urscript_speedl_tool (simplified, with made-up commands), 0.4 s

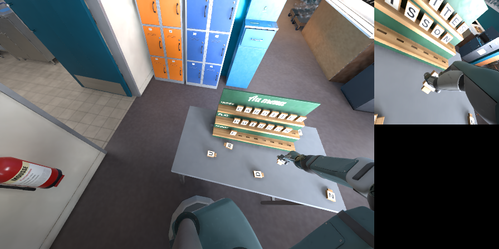R 566 735 202, -4 99 -12, 66 12 74, 0, tips 52 59 112, 21 42 64, 4 51 120. Base. Head 70 58. Camera 828, 0 84 54, 100 0 0

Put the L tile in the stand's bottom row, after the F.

speedl(in_tool([0.220, -0.010, -0.034, -0.63, 0.09, -0.24]), a=5)
rq_move(254)
set_thumb([0.000, 0.000, 0.000])
set_index([0.000, 0.000, 0.000])
set_middle([0.000, 0.000, 0.000])
set_base([0.000, 0.000, 0.000])
set_head([0.00, 0.00])
